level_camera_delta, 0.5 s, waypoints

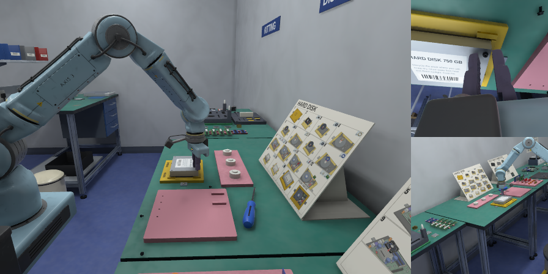R -36 342 806, 0 100 0, 38 0 -92, 16. Base. Camera 1219, 0 29 96, 100 0 0

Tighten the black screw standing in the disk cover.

R495499493499368499500 B499500500
